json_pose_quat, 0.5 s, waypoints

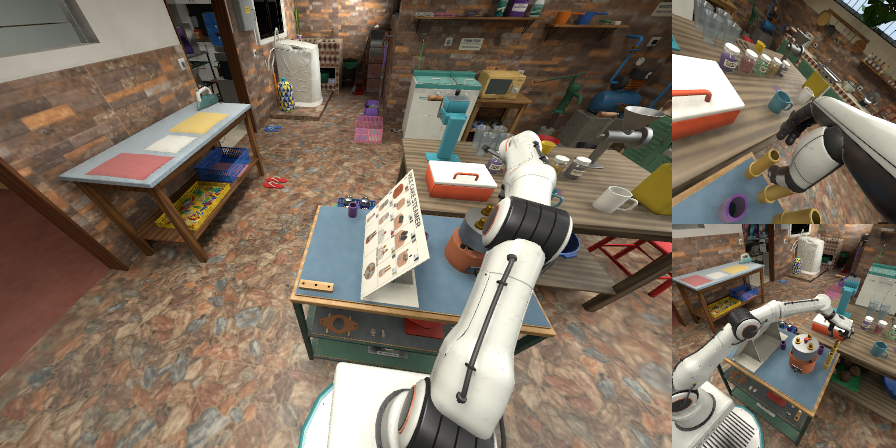R 806 -428 187, 7 -13 -99, 49 -86 15, 53, tips 22 29 176, 34 103 178, 9 104 178, -14 57 94, -30 55 85. Base. Camera 24 165 730, 70 9 -71, 13 -99 0
{"arm": {"position": [0.806, -0.428, 0.187], "rotation": [0.072, 0.964, 0.254, 0.018], "gripper": 0.053, "thumb": [0.022, 0.029, 0.176], "index": [0.034, 0.103, 0.178], "middle": [0.009, 0.104, 0.178], "ring": [-0.014, 0.057, 0.094], "little": [-0.030, 0.055, 0.085]}, "base": [0.000, 0.000, 0.000]}

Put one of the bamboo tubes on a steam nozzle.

{"arm": {"position": [0.808, -0.431, 0.165], "rotation": [0.075, 0.964, 0.254, 0.021], "gripper": 0.043, "thumb": [0.022, 0.034, 0.176], "index": [0.034, 0.096, 0.178], "middle": [0.009, 0.099, 0.178], "ring": [-0.014, 0.056, 0.093]}}
